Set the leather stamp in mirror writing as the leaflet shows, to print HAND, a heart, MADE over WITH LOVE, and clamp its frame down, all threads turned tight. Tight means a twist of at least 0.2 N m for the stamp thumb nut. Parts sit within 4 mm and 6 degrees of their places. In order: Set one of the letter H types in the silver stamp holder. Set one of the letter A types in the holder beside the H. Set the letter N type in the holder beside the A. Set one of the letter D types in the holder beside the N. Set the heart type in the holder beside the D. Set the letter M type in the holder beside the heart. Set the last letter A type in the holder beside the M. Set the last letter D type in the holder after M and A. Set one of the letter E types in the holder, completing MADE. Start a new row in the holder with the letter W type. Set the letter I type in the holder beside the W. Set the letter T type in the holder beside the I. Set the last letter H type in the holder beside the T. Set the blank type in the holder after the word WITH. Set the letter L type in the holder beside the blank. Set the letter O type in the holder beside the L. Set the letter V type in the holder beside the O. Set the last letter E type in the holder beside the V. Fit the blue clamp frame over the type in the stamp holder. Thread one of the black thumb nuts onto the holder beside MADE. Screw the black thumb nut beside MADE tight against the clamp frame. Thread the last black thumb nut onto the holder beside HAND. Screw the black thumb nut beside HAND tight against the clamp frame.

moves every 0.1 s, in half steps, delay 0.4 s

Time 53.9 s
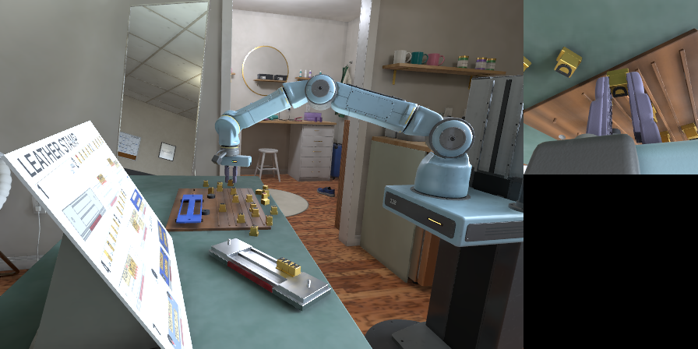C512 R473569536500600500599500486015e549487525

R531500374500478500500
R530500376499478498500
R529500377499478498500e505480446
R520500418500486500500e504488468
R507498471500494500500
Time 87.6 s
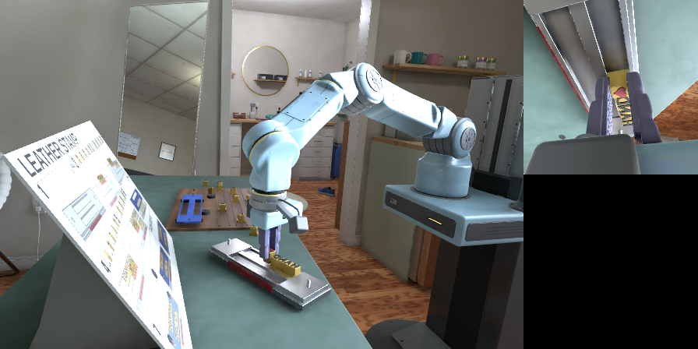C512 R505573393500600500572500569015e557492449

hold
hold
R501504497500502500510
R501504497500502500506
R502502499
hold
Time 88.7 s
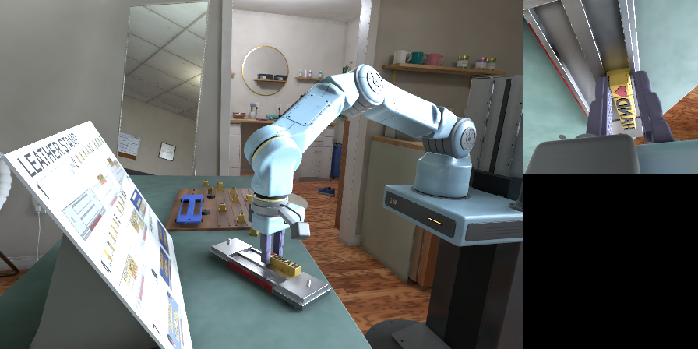C512 R506574392500600500573500569021e557492448

R492450542500474500500
R484458576500456500500
R481478599500442500500e480454587
R479496611499434498500
R478500613499432498500
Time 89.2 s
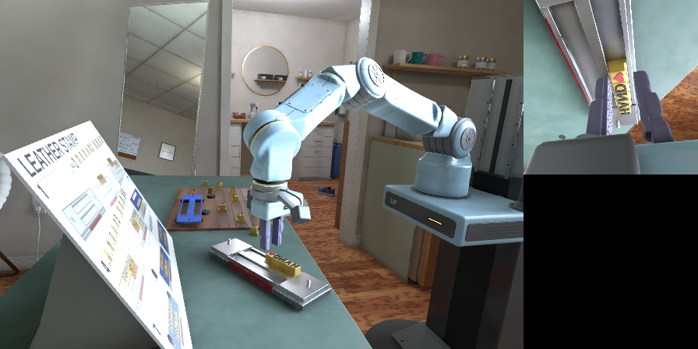C512 R505565396500600500566500575021e557485452

R478500613500434500500
R478500613500432500500
R477500616502432499500e489490592
R478500613501432497500
R476500614499432498504
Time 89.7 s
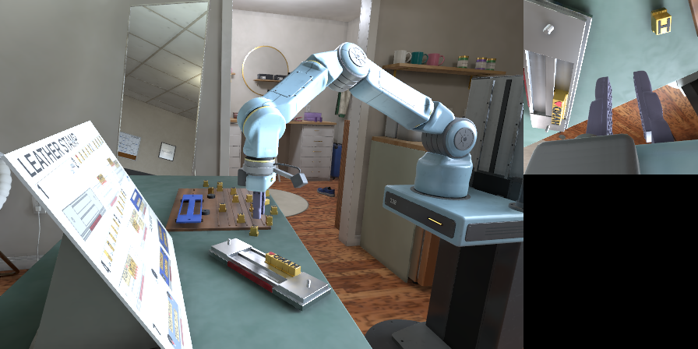C512 R499562426500600500513500599021e553475477

R476500614500432500500
R478500613500432500500
R476500614500432500500
R477500616500432500500e504512583
R478500613500432500500
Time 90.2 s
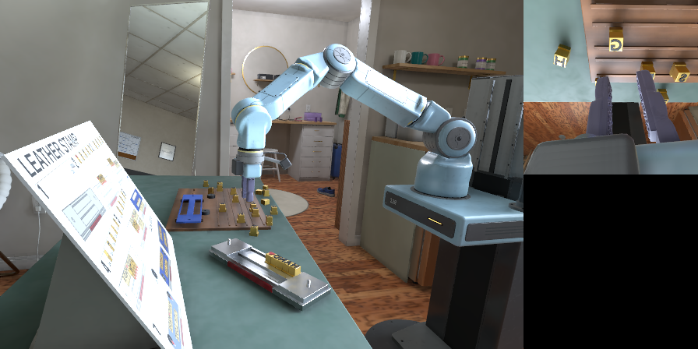C512 R493562457500600500451500587025e551473500

R476500614500432500500
R476500614500432500500
R478502611499434498500
R479502609499434498500e509528562
R482512592500444500500
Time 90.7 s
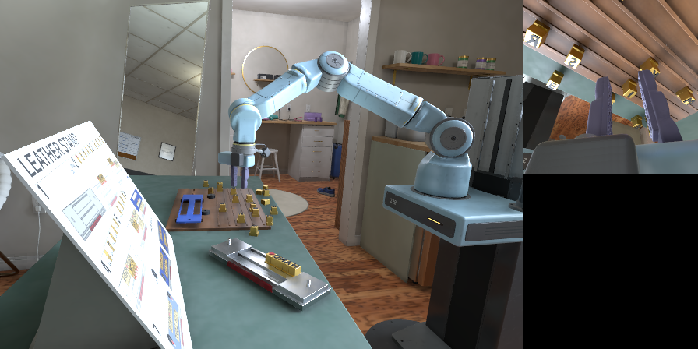C512 R487562488500600500408500540025e553476522

R488532568500460500500
R492540538500476500500
R495534515500488500500
R500520504
R500508500
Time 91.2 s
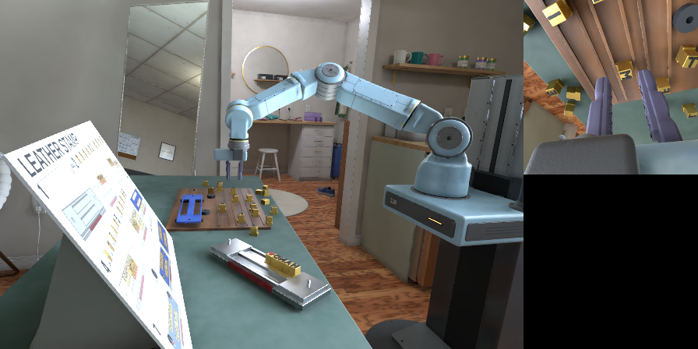C512 R482565514500600500401500488025e555483536

hold
hold
R497510499
R497518499
R497520499
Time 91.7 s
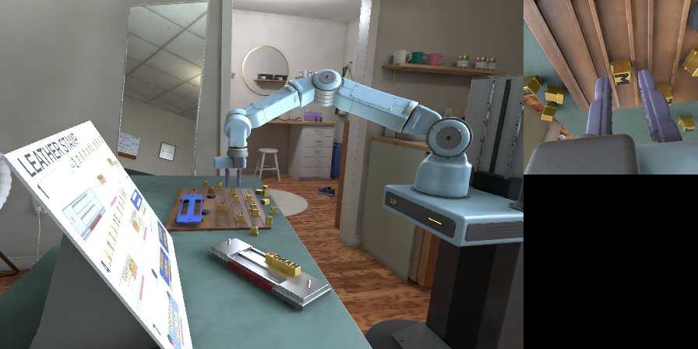C512 R482570517500600500401500483025e554487537

R498516501501500502475
R498510501
R500504500
hold
hold
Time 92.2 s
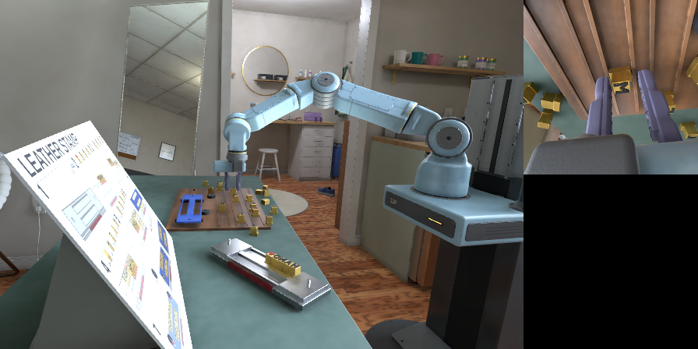C512 R481574516500600500401500483025e553489536

hold
R500498500
R500482500
R501462497500502500500
R505436481500512500500
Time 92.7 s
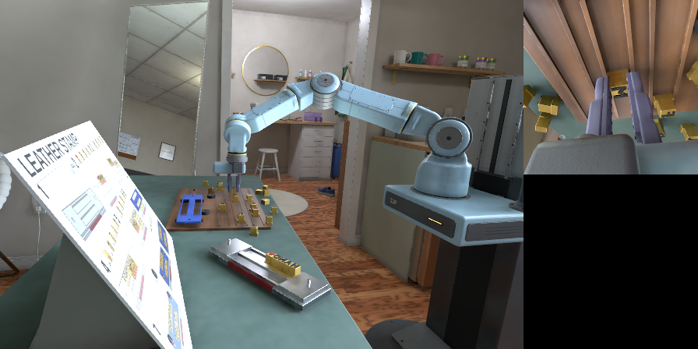C512 R481575517499600500401500483015e553489536

R508426458500526500500
R514446425500544500500e504458464
R517482402500560500500e493476453
R518500388500568500500e489482442
R519500386500570500500e488482436
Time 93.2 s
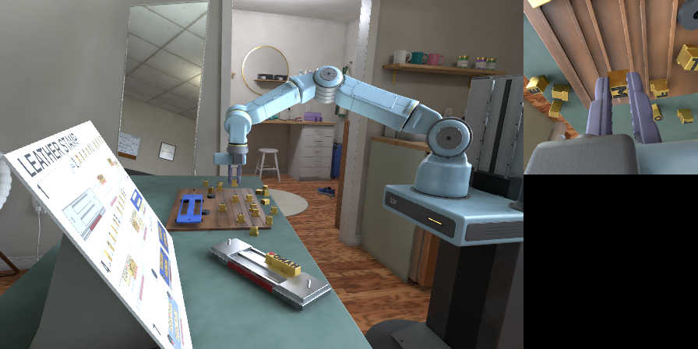C512 R482562512499600500400499493015e555481533

R522498387500570500500e488484431
R521500389500570500500e491488428
R520500387500570500500e492492423
R519500386500570500500e493494422
R521500385500570500500e494498420
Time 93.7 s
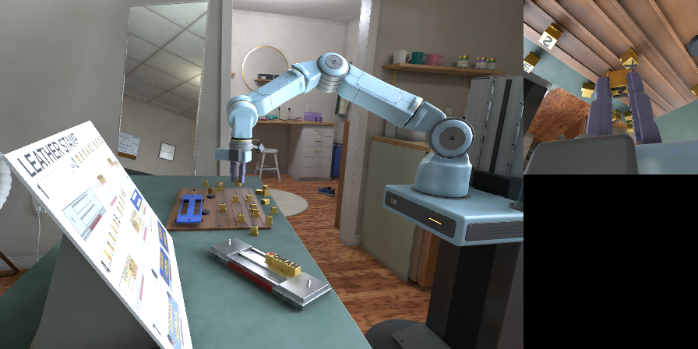C512 R487560483500600500414500551015e553475518

R520500387500570500500e497500416
R520498387500570500500e499504416
R520500387500570500500e501508415
R520502387500570500500e504514412
R520500387501570502500e508516410
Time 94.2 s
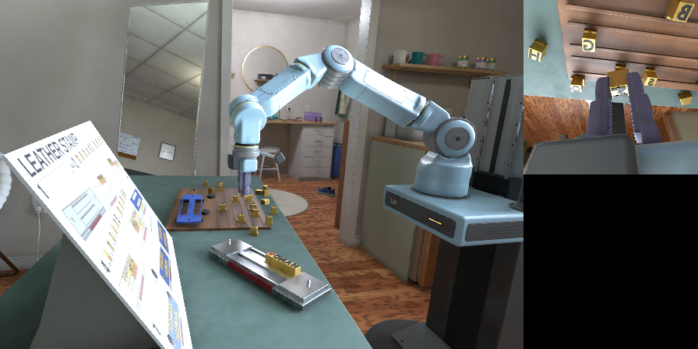C512 R492560452500600500464500593015e551474496

R519498386501570502500e511520408
R520500387500570500500e514526409
R519502390500568500500e516534409
R517506397500562500500e516540415
R515526422500548500500
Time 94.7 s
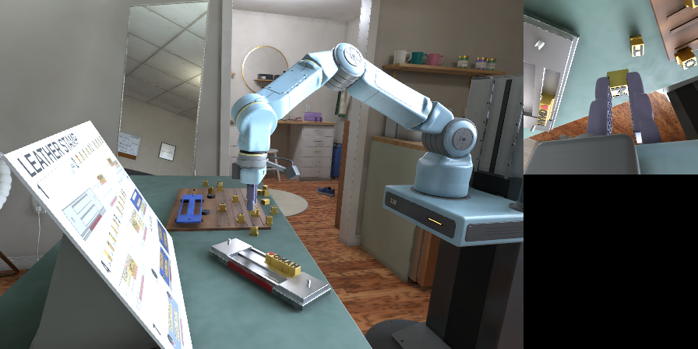C512 R498560421500600500528500596015e553477472

R508544451498532501500
R503544477498516501500
R501528493
R500514500
hold
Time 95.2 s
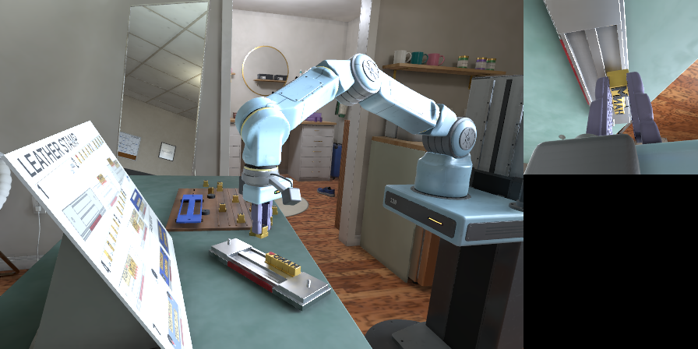C512 R502565398501600500571499570015e556488453

hold
hold
R505508496
R508514492
R507516495
R502514499501502502500
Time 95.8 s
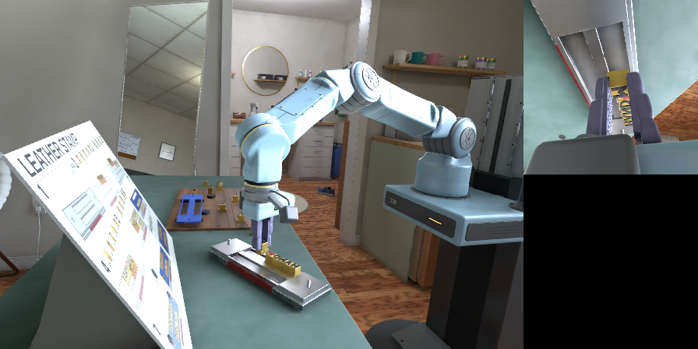C512 R502569397500600500572500569015e556491452

R502512499
R503510497
R503506497
R503504497
R503504497
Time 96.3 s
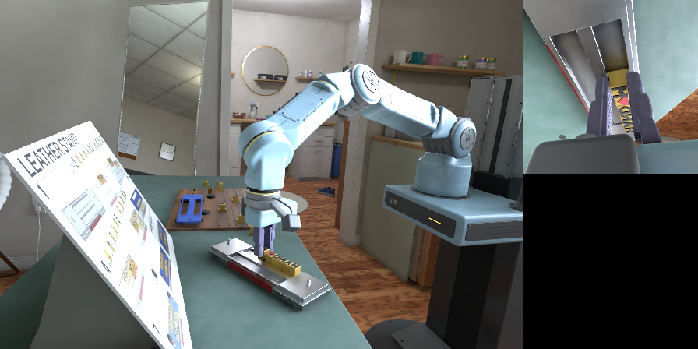C512 R503573396500600500573500569015e556492451

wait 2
R503504497501500497510
R503504497501500497506
R503504497500500500500
hold
R498496501
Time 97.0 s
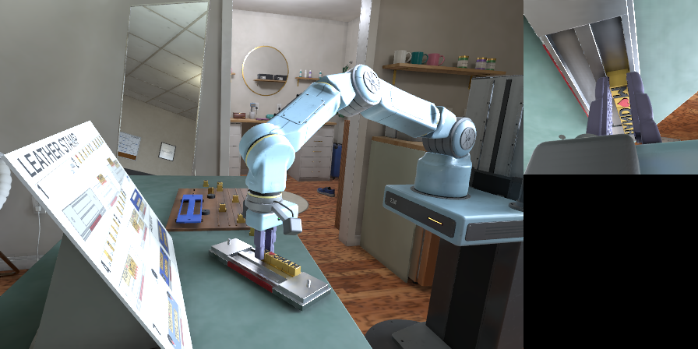C512 R503573395500600500573500568015e556493450

R496490502
R496482502
R498474501
R500462500
R500450500
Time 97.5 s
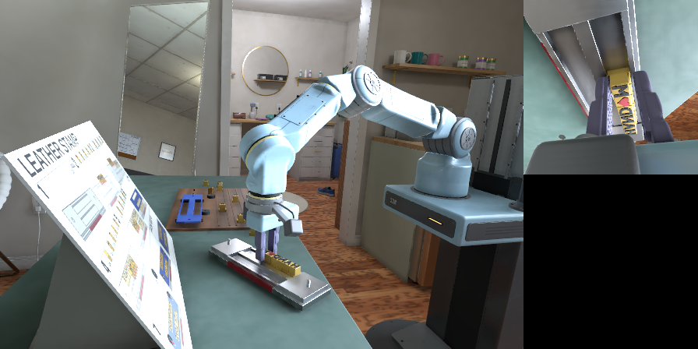C512 R504573395500600500573500568021e556492450

R499452498
R500466500
R500480500
hold
hold
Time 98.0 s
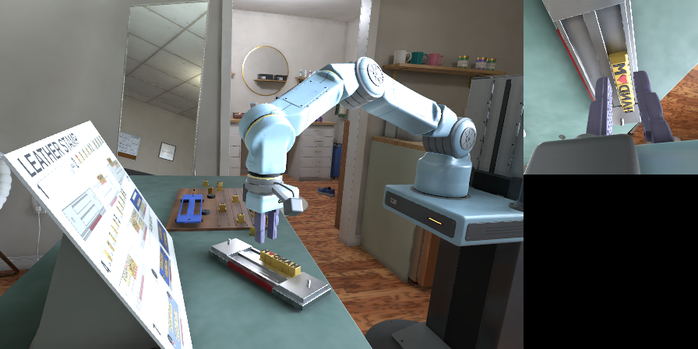C512 R503563395500600500573500569021e558487450

hold
B500496500
B500484500
B500471500
B500465500
B501471500
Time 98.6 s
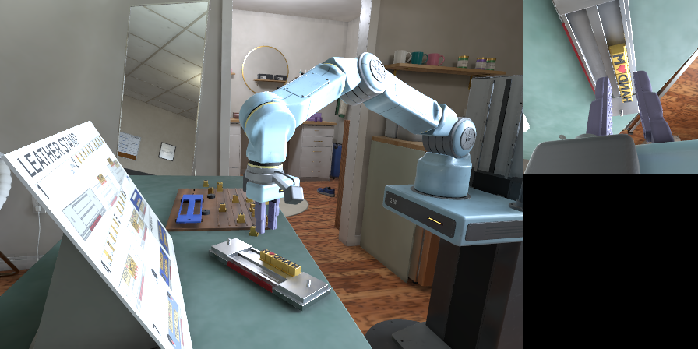C512 R503560395500600500573500569021e558486451

B501485500
hold
hold
hold
hold
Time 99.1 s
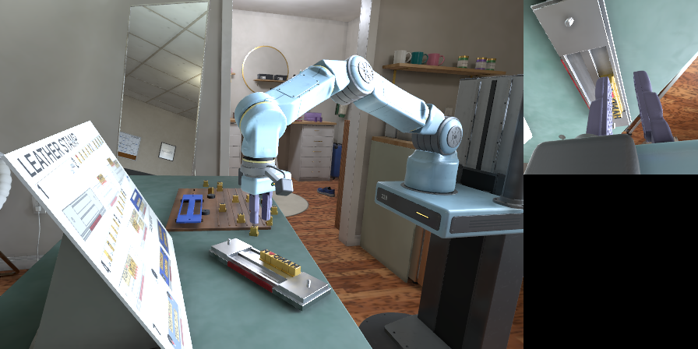C512 R499560409500600500573500568021e554486465

hold
R492500506497508497500
R480500515493518494500
R464500528487534490500
R450500536482546488500
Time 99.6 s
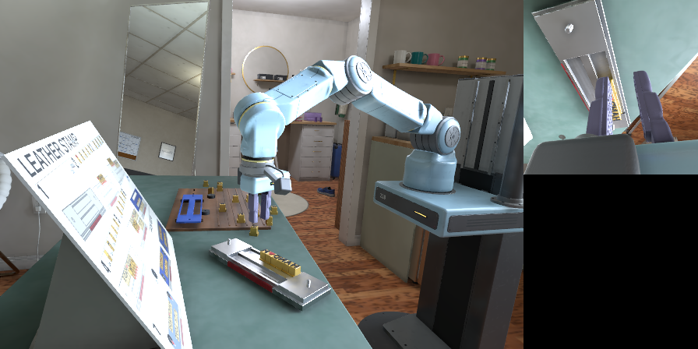C512 R500560408500600500573500569021e555486464

R436500544476556489500
R433500546474558489500
R431498548473560492500
R431498547470560495506
R429498547470560500500
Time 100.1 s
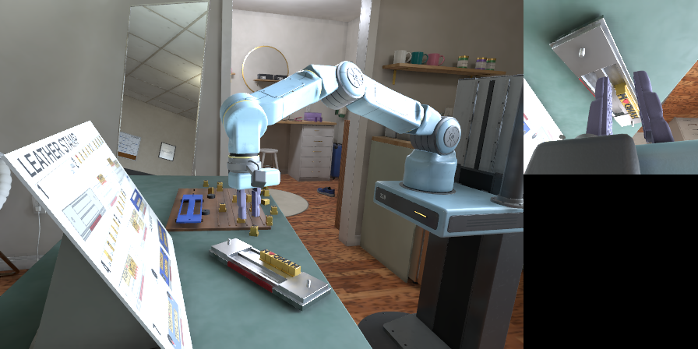C512 R491560415506599488589500545021e549491472

R427498548470560502500
R427496548470560506500e486496569
R426496551472560510500e489494566
R424496552473560513500e493492555
R423496550474560515500e496494543
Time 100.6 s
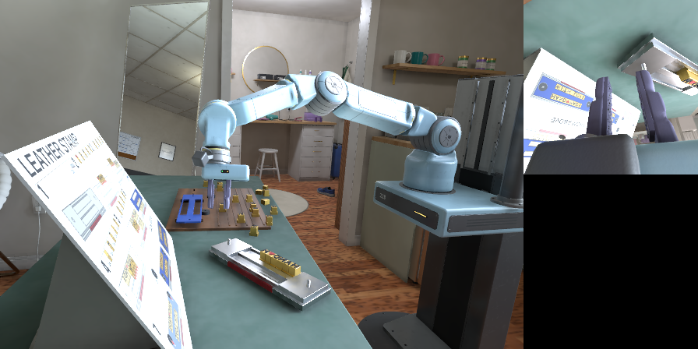C512 R472560428496592461599500490027e542493489

R422496552475562519500
R424496556479560522500
R429502554481558523500
R436512549485552521500
R457536531492534516500
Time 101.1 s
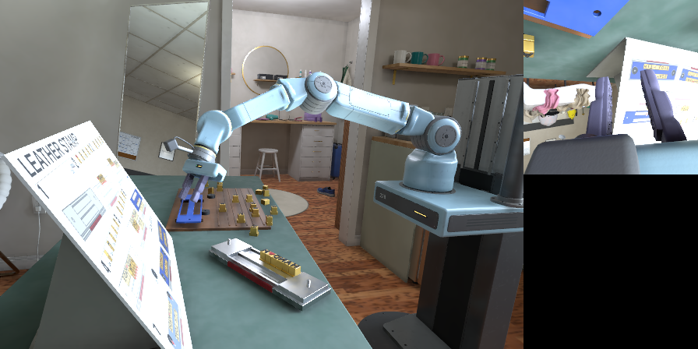C512 R451559442461578451578499438027e540493501

R478554516496518510500
R493548505
R498532501
R500514500
hold
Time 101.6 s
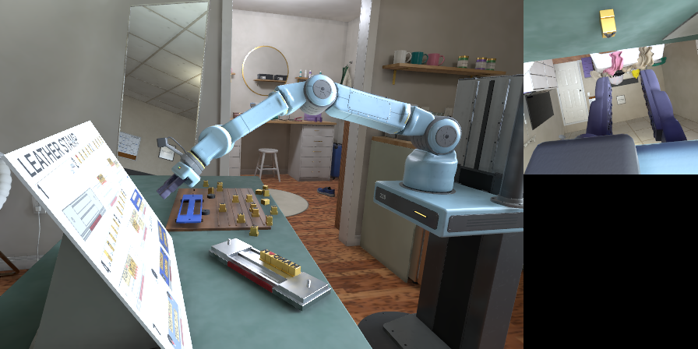C512 R435564454431563465545499411027e540497498

hold
hold
hold
R492510497500504500500
R485516491502508499500
R483522485502508499500
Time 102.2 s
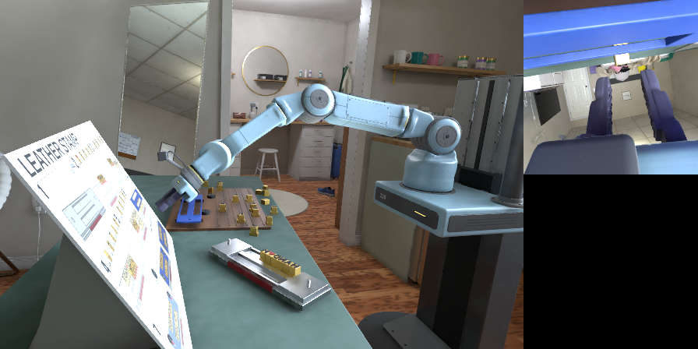C512 R435570455429562466543499410027e539500498

R482518488501506502500
R482516494
R489512494500502500473
R494504496e501516482
Re503504492
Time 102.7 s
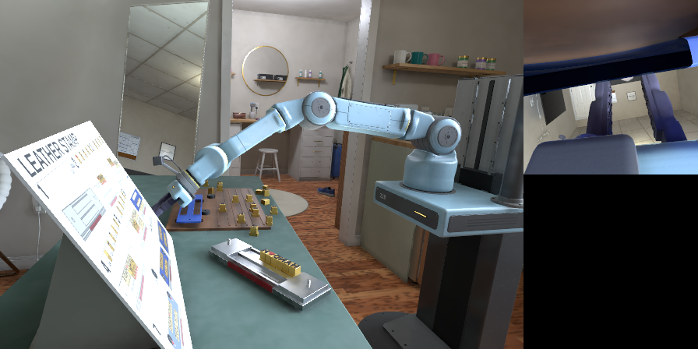C512 R431573452427562470538500408027e539508491

hold
hold
hold
R500498500
R500484500
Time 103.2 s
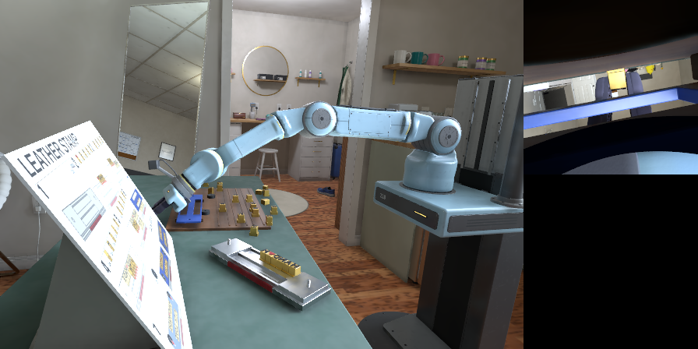C512 R430575452427562470538500407014e539512488

R500464500
R500430500
R506408498500498500500e512426497
R531410487499482498500e514408522
R560430473499464498500e513408555
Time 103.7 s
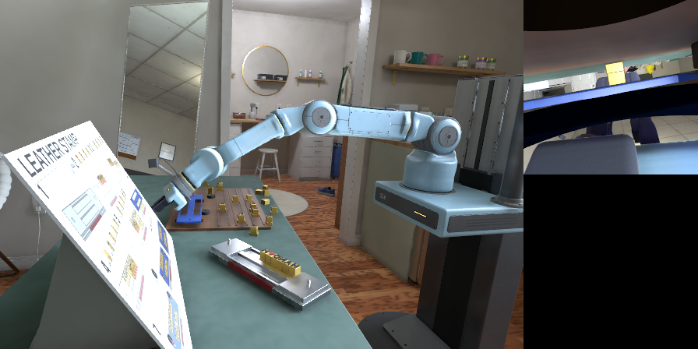C512 R430571452427562470538500407014e539509488

R581462461500450500500e507432579
R593486454500442500500
R601498451499436498500
R607498450497434499500
R613498450497432499500
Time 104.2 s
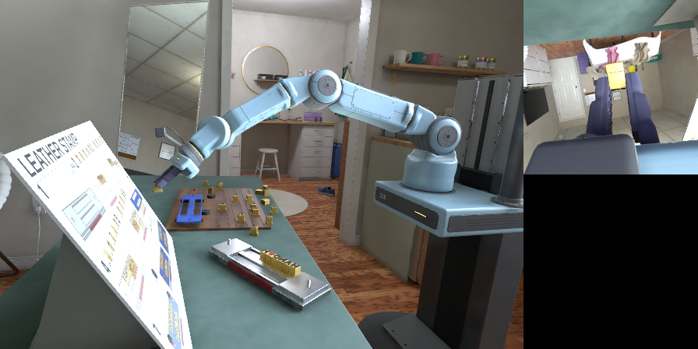C512 R441552446436562455558500418014e542487498

R614500452500432500500
R613502454500432500500
R613502454499430498500
R610504458499432498500
R607510461499436498500e492522490
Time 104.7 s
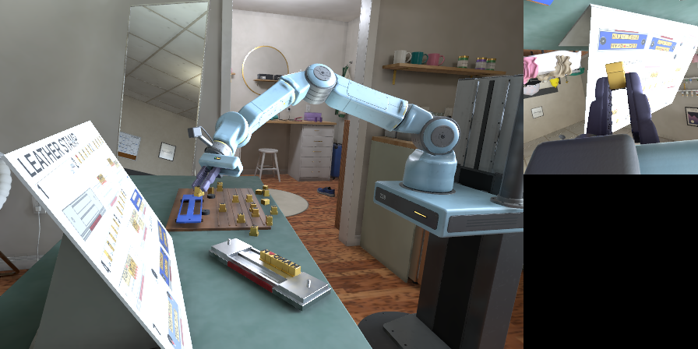C512 R469551433472562427594501465014e542485516

R582534472499452498500e488534488
R547562482499470498500e486550487
R520578491e485556489
R507576497500496500500e487554495
R503556501
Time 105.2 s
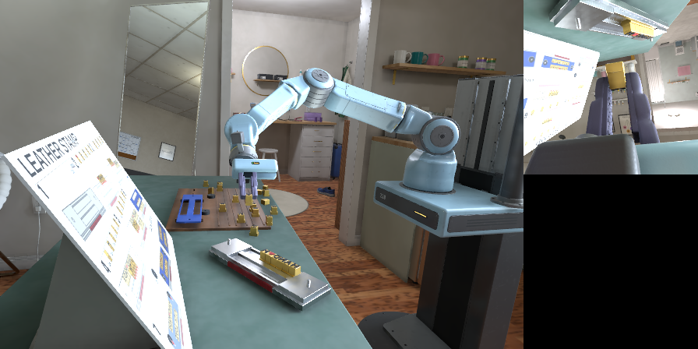C512 R497554423516562423598500521014e541490515

R500538500
R500518500
R500506500
hold
hold
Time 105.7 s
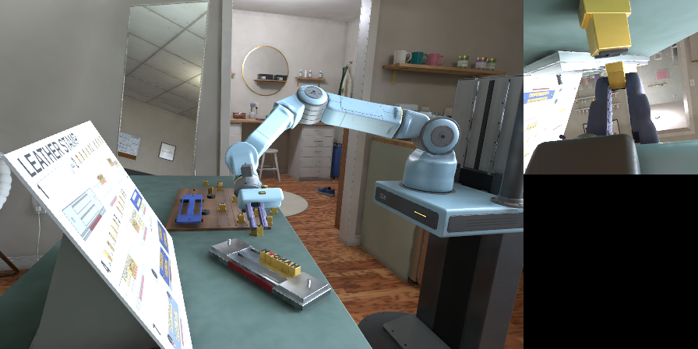C512 R500571422521562424596500527014e538502514

R500506500
R500512500
R500514500
R500512500500500500513
hold
hold
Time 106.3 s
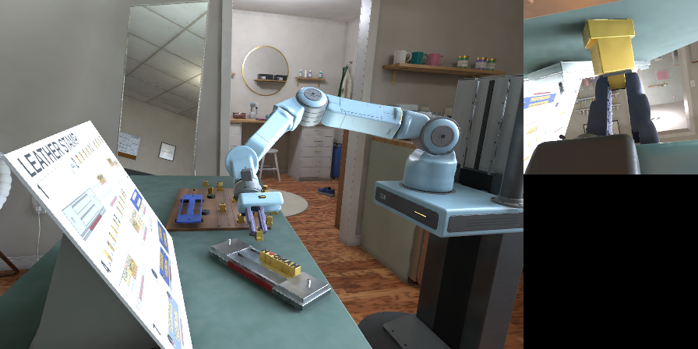C512 R500573422521562424596500527014e538504513

hold
hold
R498498501
R496492500
R495480504
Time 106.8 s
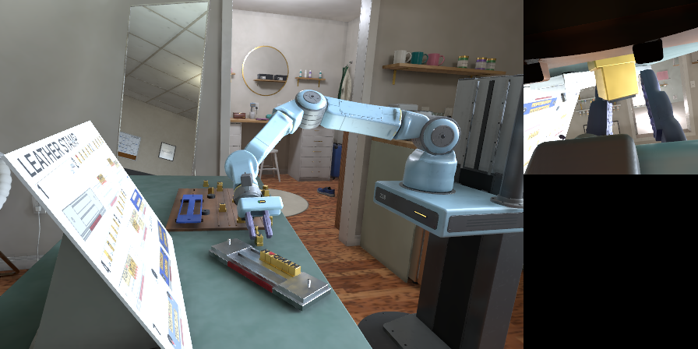C512 R500575422521562424596500527027e537505513

R497470508502496499500
R500468511510482502500
R505474507518464507500
R509488501528448514500
R511502500532436519500
R509508496532430525500
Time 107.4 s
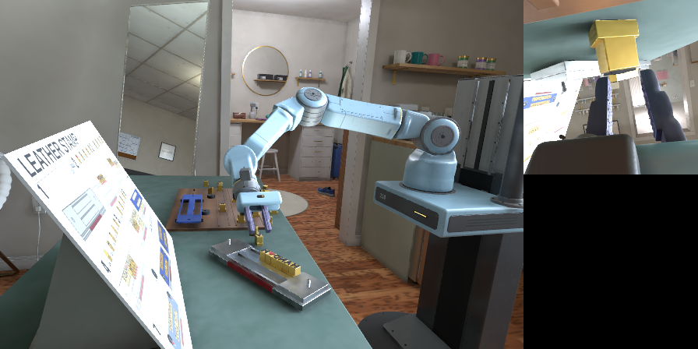C512 R499570423523563426596500529027e538500512

R509508496530430529500
R507508497525432533500
R505506496521430535500e522488439
R502506495516430537500
R501506493512432538500
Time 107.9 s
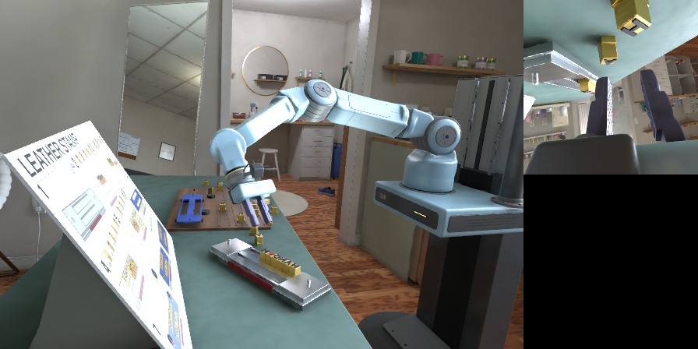C512 R501568423540584463567501574027e541498488

R501504493507436538500
R501504491501444534500
R500504494498456527500
R500500496498464520500
R502500495499476513500
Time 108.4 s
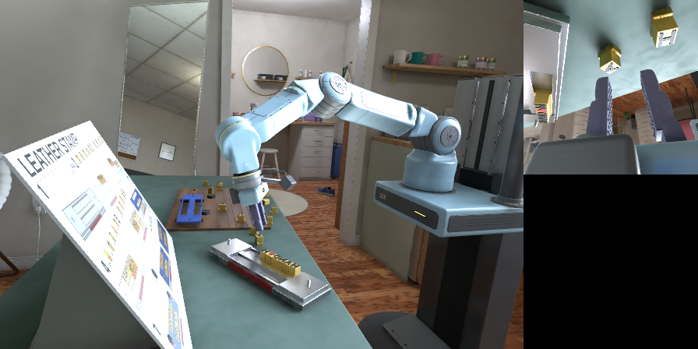C512 R502570422521598498509500600027e547491476

R500500496499486507500
hold
R500500500499498503500
hold
R500500500500500500500
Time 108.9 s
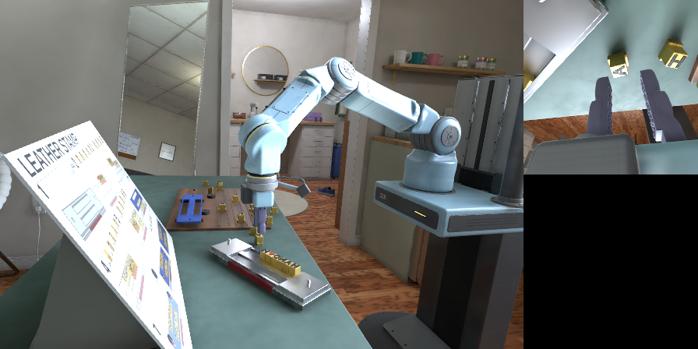C512 R503571420501600501475499597027e549485477

hold
R500502500
R501512502
R502524504500498500500
R501528502
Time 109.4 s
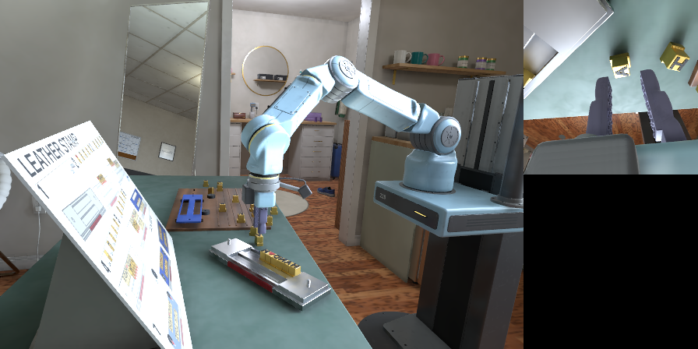C512 R503571420500600500473500596027e549484477

R501524502500498500473
hold
R498504501
hold
hold
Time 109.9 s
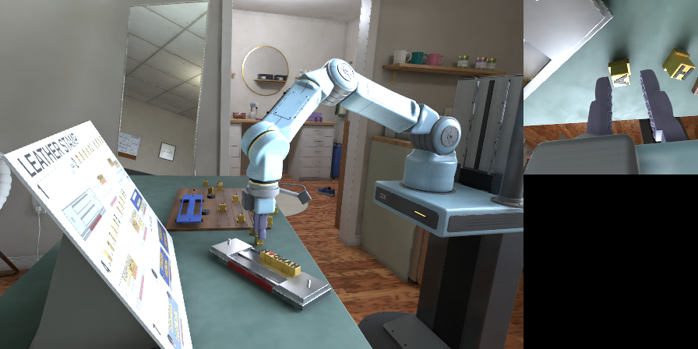C512 R503575420500600500472500596027e548487477

hold
R500498500
R500484500e499494509
R500462500
R501428497500492500500
